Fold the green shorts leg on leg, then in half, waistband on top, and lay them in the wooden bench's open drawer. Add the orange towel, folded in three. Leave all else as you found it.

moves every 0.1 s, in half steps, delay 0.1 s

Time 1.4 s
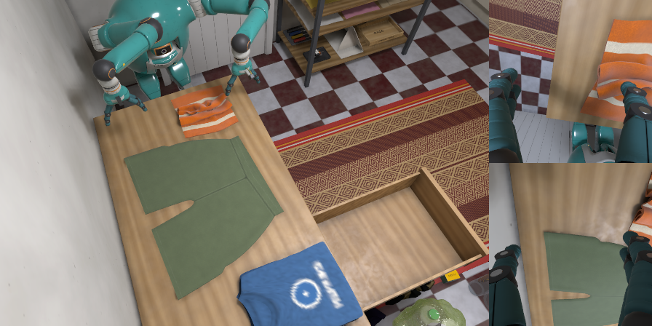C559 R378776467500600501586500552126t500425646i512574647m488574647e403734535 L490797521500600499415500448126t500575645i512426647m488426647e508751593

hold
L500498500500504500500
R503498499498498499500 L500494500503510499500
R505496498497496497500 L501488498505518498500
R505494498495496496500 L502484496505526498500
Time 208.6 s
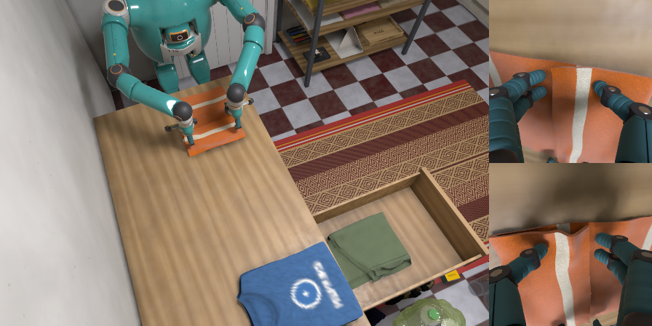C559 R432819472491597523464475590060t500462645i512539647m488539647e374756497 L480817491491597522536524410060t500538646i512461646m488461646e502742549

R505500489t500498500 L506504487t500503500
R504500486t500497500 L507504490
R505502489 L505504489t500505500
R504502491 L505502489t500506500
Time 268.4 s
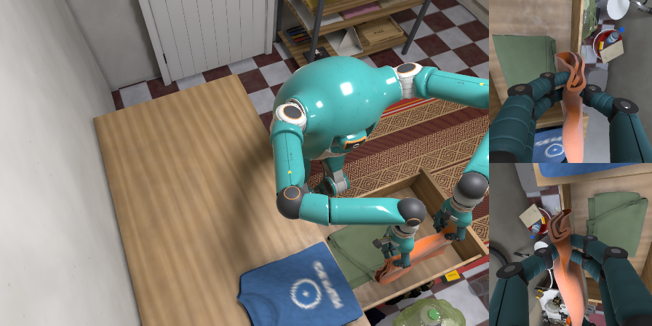C559 R605776329507598479464522591008t500480645i512505647m488504647e528731353 L650776347508597479536477409004t500512644i512492645m488491645e685707422

R499560517502500505500 L497558516504498502500
R499562517502500505500 L497560516504498502500
R497562516502500505500 L495560515504500500500
R497560516502500505500 L495562515504500500500
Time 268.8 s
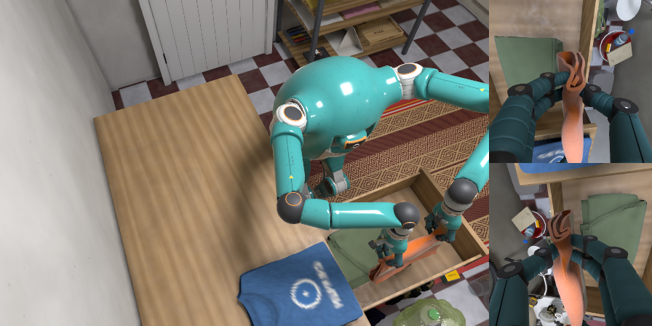C559 R605790333503598480463519591008t500480645i512506647m488504647e529737352 L650789351507598482537480409004t500512644i512492645m488491645e687712420

R497560516503500503500 L495562515505500503500e499520488
R495562515504500502500 L495560515505500503500
R493562515505500503500 L494560517505500503500
R493560515505500503500 L492560516505500503500
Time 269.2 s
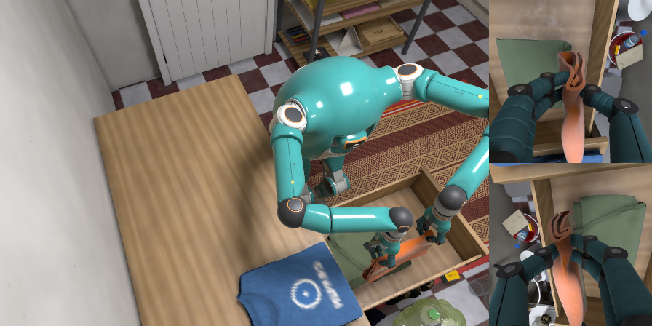C559 R604804337500598483463516591008t500480645i512506647m488504647e529744352 L648803354506599486537484408004t500512644i512492645m488491645e687717418

R495560515505500503500 L495560515505500503500
R495562515505500503500 L495560515504500502500m500517492
R494560513505500503500e502524501 L493558515504500502500
R493548510505500503500 L493548510504500502500
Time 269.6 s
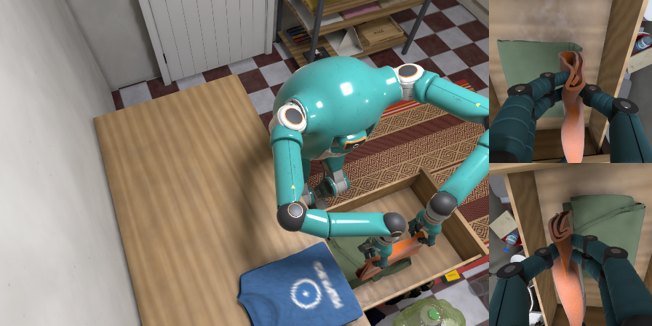C559 R602817340498599487463512592008t500480645i512506647m488505648e529751352 L647817358505599489537488408004t500512643i512492645m488491645e687724415

R495532506 L497534507504500502500
R498518504 L498518504
L499504502
hold
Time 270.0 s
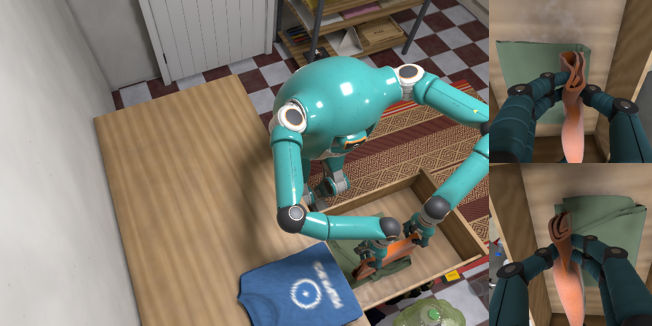C559 R601825342497599489463509592008t500481645i512506647m488505648e530754352 L646825359503600492537491408004t500512643i512492645m488491645e686729413

hold
hold
hold
hold
